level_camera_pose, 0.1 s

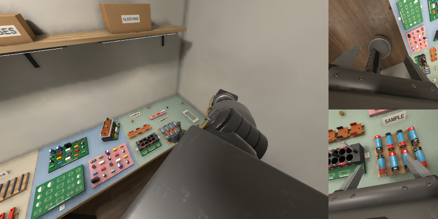R 58 708 466, -38 71 59, 84 0 54, 103. L -470 246 -84, 0 100 0, 14 0 99, 110. Base. Head -52 44. Camera 805, 0 69 72, 100 0 0
R514677367462571559584500554103 L382562229500600500514500599110 B500500500 E500500

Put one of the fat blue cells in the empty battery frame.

R514680366462571560584500554063
